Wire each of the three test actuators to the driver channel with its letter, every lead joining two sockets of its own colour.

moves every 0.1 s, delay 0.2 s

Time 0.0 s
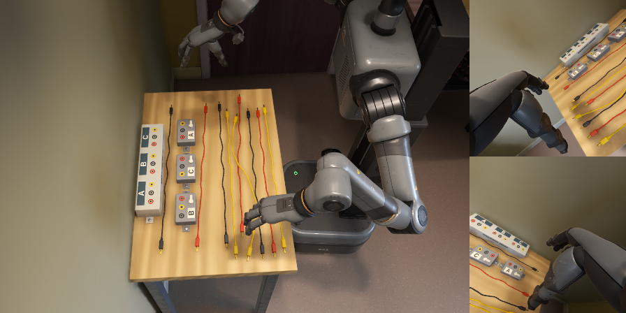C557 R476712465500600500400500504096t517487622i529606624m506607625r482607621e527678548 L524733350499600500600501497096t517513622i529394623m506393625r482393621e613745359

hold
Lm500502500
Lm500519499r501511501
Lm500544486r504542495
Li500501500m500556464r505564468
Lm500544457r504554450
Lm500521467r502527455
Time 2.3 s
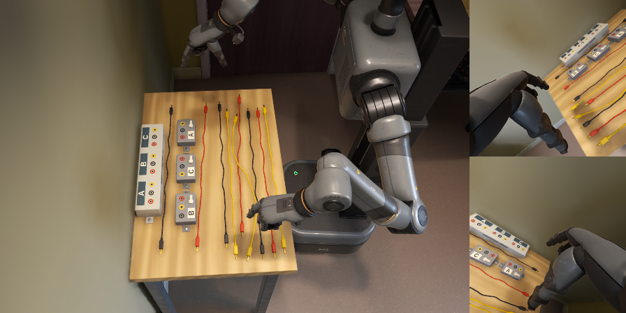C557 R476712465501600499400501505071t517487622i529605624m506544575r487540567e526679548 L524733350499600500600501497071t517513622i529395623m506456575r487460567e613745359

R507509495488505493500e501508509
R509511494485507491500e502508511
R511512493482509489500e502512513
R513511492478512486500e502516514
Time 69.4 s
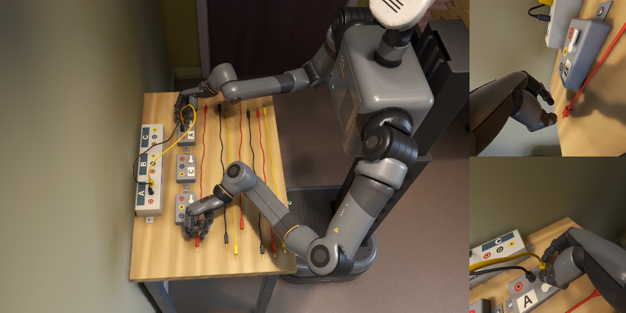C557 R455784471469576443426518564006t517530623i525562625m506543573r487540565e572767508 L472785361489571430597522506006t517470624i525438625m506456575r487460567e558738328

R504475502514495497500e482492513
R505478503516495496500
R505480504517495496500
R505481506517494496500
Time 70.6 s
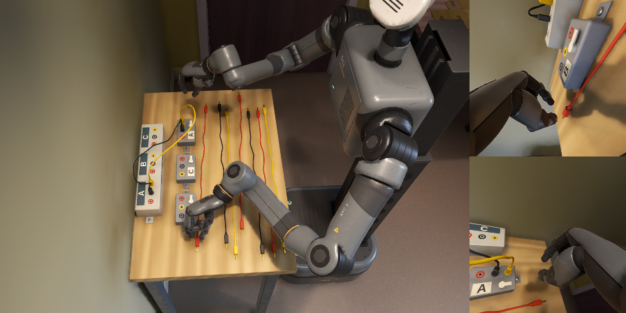C557 R463762483488599502413488548006t517530624i525562625m506544575r487540566e554755522 L472785361489571430597522506006t517470624i525438625m506456575r487460567e558738328

R507512506517495496500
R507515503516495497500
R507517500516494497500
R507519499517494496500
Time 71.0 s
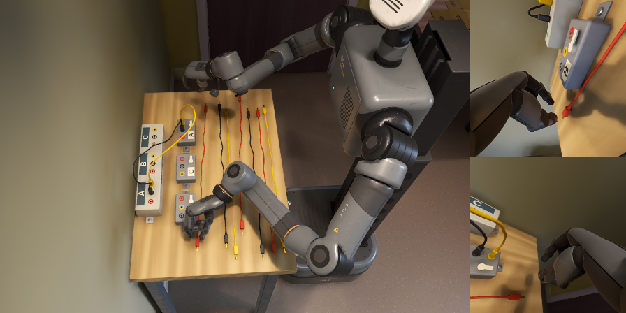C557 R466765488492596527409482536006t517530624i525562625m506544575r487540566e553752527 L472785361489571430597522506006t517470624i525438625m506456575r487460567e558738328

R507520498517495496500
R506521498517495497500
R506521498516494497500
R507521498515494496500
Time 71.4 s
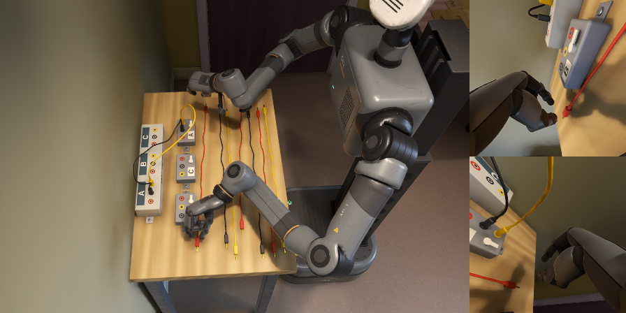C557 R469773488493586551405478523006t517530624i525562625m506544575r487540566e552751527 L472785361489571430597522506006t517470624i525438625m506456575r487460567e558738328

R506521499513496497500e496498499
R505520499510497498500
R504516499506498498500
R503511499503499499500
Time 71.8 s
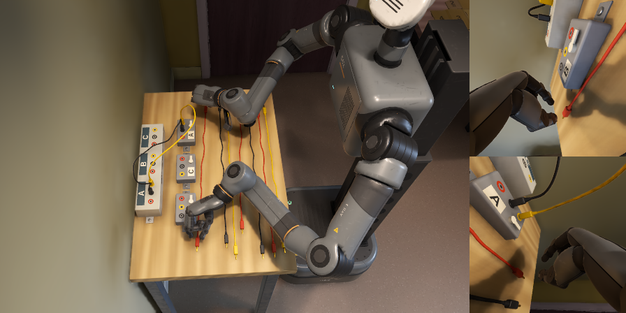C557 R472781488492574566403479512006t517530624i525562625m506544575r487540566e551750527 L472785361489571430597522506006t517470624i525438625m506456575r487460567e558738328

R502505500
hold
R500500500500500500500
hold
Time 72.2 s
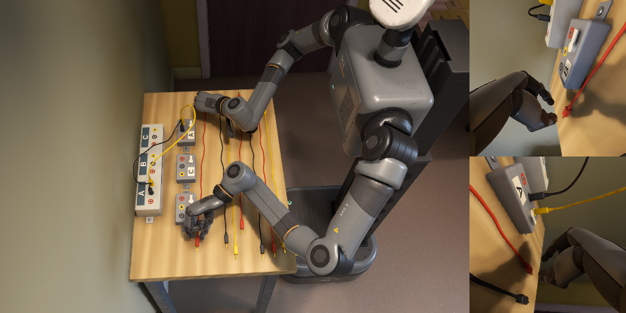C557 R473786488491570571403479509006t517530624i525562625m506544575r487540566e551751526 L472785361489571430597522506006t517470624i525438625m506456575r487460567e558738328

R500501500 L500501500
R501506500 L500506500500499500500
R501511500500499500500 L501511500
R501515500 L501514500500499500500
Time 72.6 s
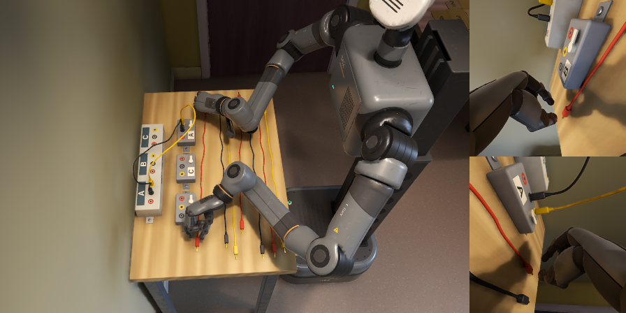C557 R473787488491570571403479509006t517530624i525562625m506544575r487540566e551751526 L472786361489571430597522506006t517470624i525438625m506456575r487460567e558738328

R501517500 L500516500
R501514500 L500513500500499500500
R500508500 L500508500
R500504499 L500504500
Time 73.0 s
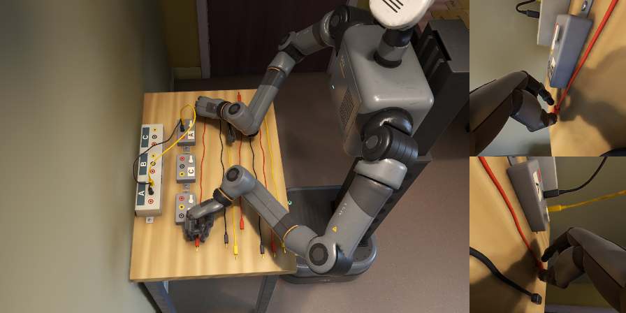C557 R473794488491570571402479508006t517530624i525562625m506544575r487540566e552752525 L472793361490570430597522508006t517470624i525438625m506456575r487460567e558741330

R500503500
hold
Rt502502500i500498500 Lt502497500i500504500
Rt502504500i500496500 Lt502495500i500506500
Li499507500
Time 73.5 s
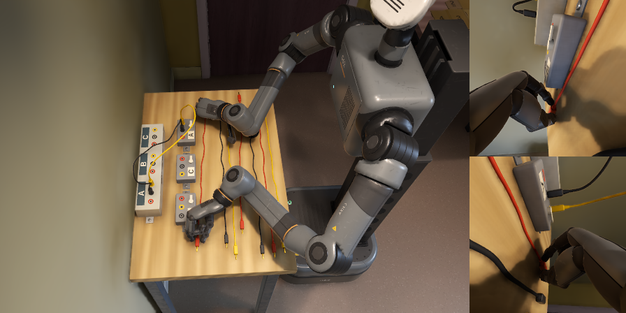C557 R474794488491570571403479508005t515531623i525562625m506544575r487540566e553753525 L472793361490570430597522508005t515469623i525438625m506456575r487460567e558741331

Rt502504500i500495500 Lt501495500i499508499
Rt501504500i500494500 Lt501500500i499508499
Rt501500500i500497500 L501503498t501495499i499509497r500500499
Rt501505498i500494497m500500499 Lt501489496i499514494m500500497r500500497
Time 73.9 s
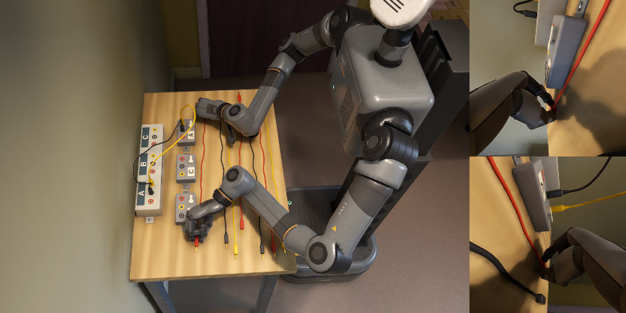C557 R473794488490570571403479508001t516535624i525560626m506544575r487540566e553753525 L472793361490570430597522508000t516465624i525441627m506456575r487460567e558741331

Rt501510496i499489495m500500497r500500498 Lt502484494i499517492
Rt502514495i499485493r500500497 Li499516493m500500497r500500497
Rt502512496i499485494m500500497 Li499517493m500500497r500500497
Rm500500497r500500497 Lt504487496m500500497r500500497
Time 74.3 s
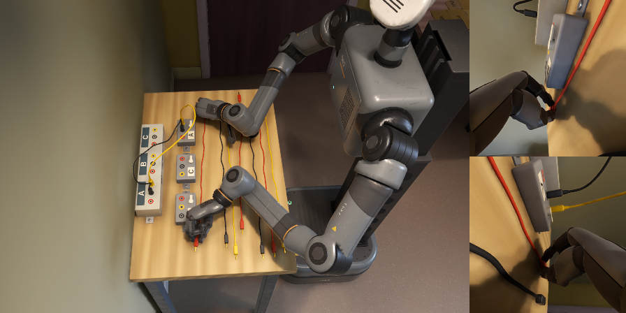C557 R473794488490570571403478508000t516537622i525559625m506544573r487540565e552753525 L472793361490570430597523508000t515463623i524442625m506456572r487460564e558741331

Rm500500497r500500497 Lm500500497r500500497
Rm500500497
R501502500m500500497r500500497 L501502500501500499500t505486496i499518493m500500497r500500497
R501496499498500499500 L501497500502500499500
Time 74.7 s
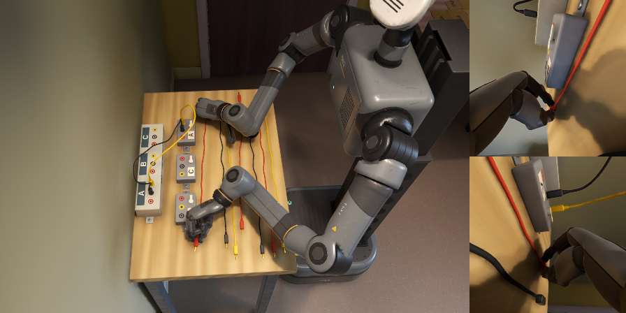C557 R473794488490570571403478508000t515537622i525559625m506544570r487540561e552753525 L472793361490570430597523508000t514463623i524442625m506456569r487460561e558741331

R501489497496500498500t504512496i499485494m500500497r500501497 L500489502504500500500
R502478494492500499500t504510497i499487495m500500497 L498476505508500501500t505487496i499515494m500500497r500499499e500491492
R504470490489500499500t503505499i499492498e500496505 L498467509512499500500t505491497i499510496r500499499e499489491
R505464486486501498500t503504499i499494498m500501498r500501499e499497503 L495460511515499501500t505492498i499508497m500499498e499489492
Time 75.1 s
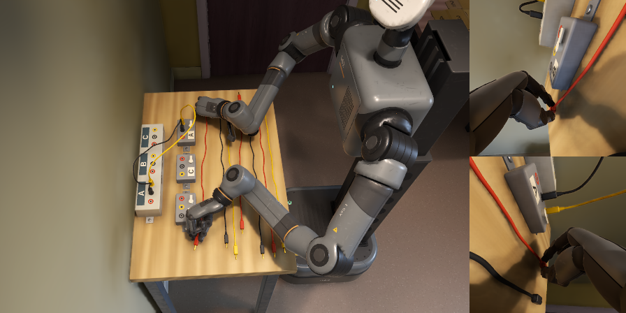C557 R474790486491575566402481509000t515537622i524558624m506544566r487541558e553752526 L472788362489575435597522510000t514464623i524444625m506456566r487460558e559739328

R506462483483501498500t503506498i499492497e500500499 L493456514516499501500r500498499e498491494
R508464481482501499500t503509497i499491496r500501499 L491457515517498501500e495493497
R508468482483501501500t503511497i499490496r500501499 L490460515517498501500
R508474483484502503500t503509497i500492497r500501499 L488465514516498501500
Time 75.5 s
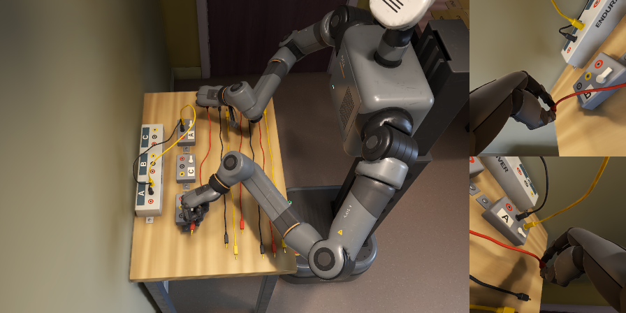C557 R477774478494589546402486514000t516535623i524557624m506545564r487542557e553752526 L469770369489588455596521517000t516465624i524443625m506455564r487458557e558735326

R507480484485504505500t502506499i499495499 L487471513515498501500
R506486486486506508500 L487476512513499501500
R505490487488507510500r500500501 L488480510511499501500
R504492488489508511500i499493497 L489483509511498501500
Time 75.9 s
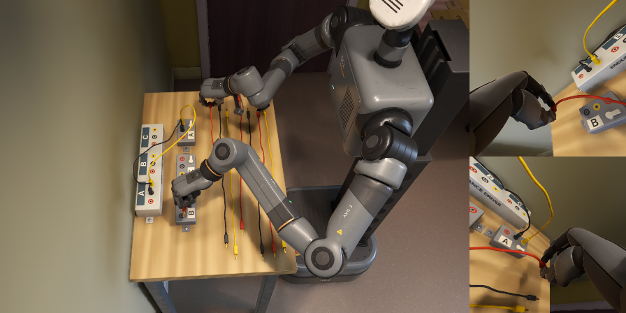C557 R480765471489596524404483523000t516536623i525558625m506545564r486543556e556756523 L463757375488596476596518523000t516465624i524443625m506455564r486457557e554734328

R503493489489509511500 L489484508510498501500
R502493488489510511500 L488485508510499500500
R501494488490510510500e505505491 L488486508510499500500e492497505
R501496488490510510500e504505490 L488489509510498501500
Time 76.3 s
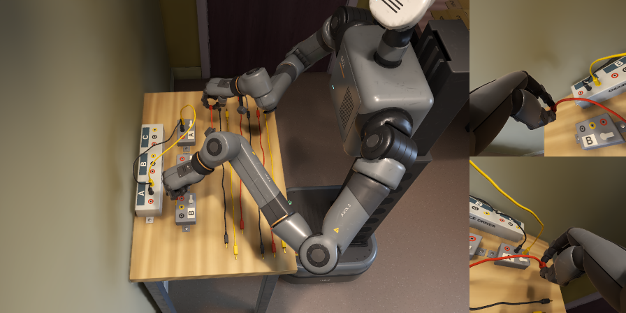C557 R481762466477597511411474537000t516535623i524558624m506545564r486543557e559759520 L459751379487599489595515528000t516465624i524443625m506455564r486457557e552735330

R501498488489511510500 L488491509510498501500
R502500489489511510500 L489494507510498500500
R502501490490511509500 L488496506510498500500
R501502492490512508500 L488498505510498500500
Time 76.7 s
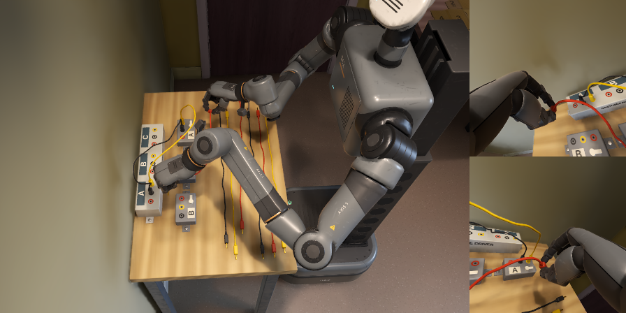C557 R481761459462592499424469558000t516535623i524558624m506545564r486543557e563762514 L453746384487599506594510533000t516465624i524443625m506455564r486457557e547735333

R500504494490513508500t503506498i500495498 L488499503510498500500
R501504496490513508500 L488499501510498501500
R501503498490513507500 L488500499509498501500
R500503500489513506500 L488500498509498500500
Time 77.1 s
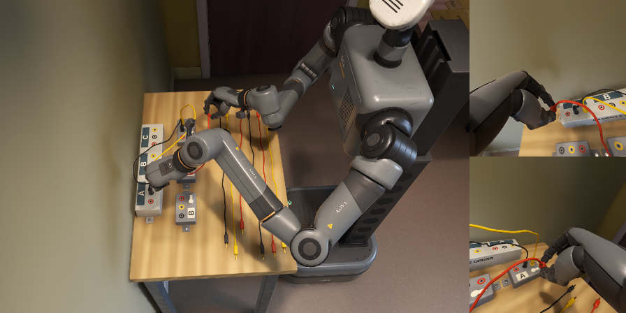C557 R481762456450586493441471575000t516535623i525558624m506545564r486543557e566765507 L447745385486597521593505537000t516465624i524443625m506455564r486457557e546736336

R499504500489513506500 L488500498510498500500
R498505499490514506500 L488501498510498500500
R497505499490514505500 L489502498510498500500
R495506499490514504500 L490504498510498499500
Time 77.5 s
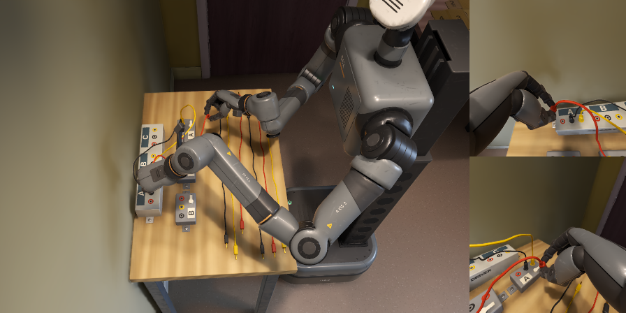C557 R480763456442581491457479588000t516536623i525558624m506545564r486543557e569767503 L443745385485593533592501539000t516465624i524443625m506455564r486457557e546737337

R493507499491515504500 L492506497510497499500
R491508498491515503500 L493509498510497500500
R490508498490515503500 L494510499509498500500
R490508498490515502500 L496511499509498499500t502490497i499508497
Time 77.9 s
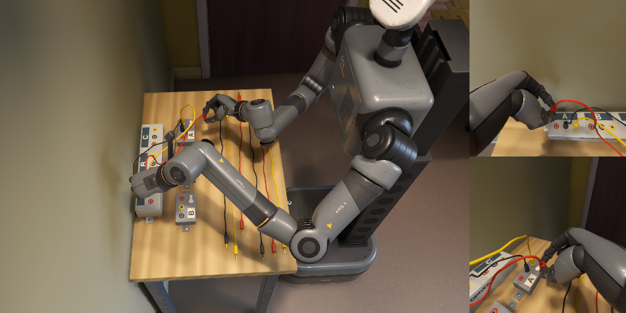C557 R478766456435575493479491597000t516535623i525558624m506545564r486543557e570768494 L438747385485587546590493542000t516465624i524443625m506455564r486457557e546739339

R489508499490515502500 L497512498510497499500
R489508499490515501500e488496484 L498512499510497499500
R489508498491514500500e482494490 L498513499509498499500
R488509498492512500500e481494494 L498518499508498499500
